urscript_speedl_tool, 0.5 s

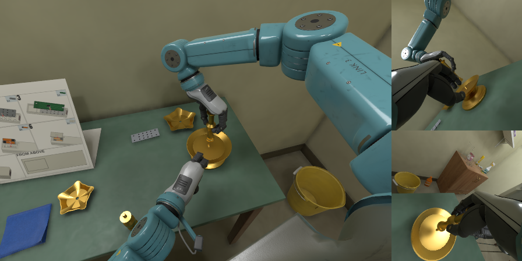R 50 418 389, 1 100 0, 78 0 -62, 22, tips 16 25 125, 22 63 125, 4 62 126. L 15 477 263, 27 74 61, -30 67 -68, 19, tips 16 -32 123, 21 -66 124, 4 -67 125. Base. Head -28 49. Camera 573, 0 75 66, 100 0 0

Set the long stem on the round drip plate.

speedl(in_tool([0.000, -0.001, -0.001, 0.00, 0.00, 0.00]), a=5) # right
rq_move(234) # right
set_thumb([0.000, 0.000, 0.000]) # right
set_index([0.000, 0.000, 0.000]) # right
set_middle([0.000, 0.000, 0.000]) # right
speedl(in_tool([-0.023, -0.042, 0.092, -0.01, -0.07, -0.09]), a=5) # left
rq_move(207) # left
set_thumb([0.000, -0.004, 0.000]) # left
set_index([0.000, 0.005, 0.000]) # left
set_middle([0.000, 0.002, -0.002]) # left
set_base([-0.001, 0.000, 0.000])
set_head([0.00, 0.00])
